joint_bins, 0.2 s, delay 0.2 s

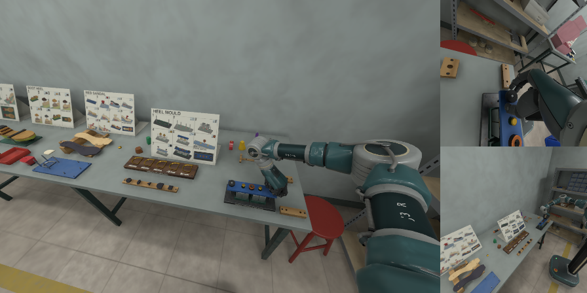R joints 88 42 -112 88 -90 104 1, 484 -267 105, 0 0 -100, -70 -71 0, 35, tips 15 22 124, 24 72 125, 6 72 126, -10 40 66, -21 40 59. Torso joints 743. Base. Camera 138 -9 673, 75 -5 -66, -7 -100 0

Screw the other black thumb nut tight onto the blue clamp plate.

137 141 114 161 82 108 75 93 128 128 128 128 128 128 128 128 128 128 128 128 128 128 128 128 128 128 128
